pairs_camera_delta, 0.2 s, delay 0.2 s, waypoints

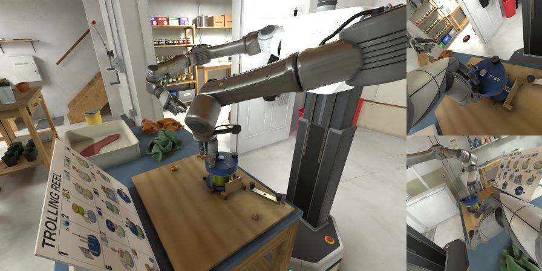R -84 -124 939, 84 51 18, -6 43 -90, 21, tips 15 24 122, 17 77 124, 7 47 80, -11 43 71. L 26 90 665, 5 91 42, 0 42 -91, 20, tips 16 -33 135, 26 -69 136, 7 -69 135, -11 -43 71. Base. Camera 498, -4 -90 -43

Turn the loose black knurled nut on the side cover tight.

R: position x=+0 y=+0 z=+0 rotation rx=-0.3 ry=+0.0 rz=+0.2 thumb thumb_x=+0 thumb_y=+0 thumb_z=+0 index index_x=+0 index_y=+0 index_z=+0 middle middle_x=+0 middle_y=+0 middle_z=+0 ring ring_x=+0 ring_y=+1 ring_z=+0 | L: position x=+0 y=-1 z=+0 rotation rx=+0.4 ry=-3.9 rz=-1.2 grip=-16 thumb thumb_x=+1 thumb_y=-10 thumb_z=-3 index index_x=-1 index_y=+6 index_z=-2 middle middle_x=-1 middle_y=+5 middle_z=-2 ring ring_x=+0 ring_y=+0 ring_z=-3 | base forward=+0 left=+0 turn_left=+0.0
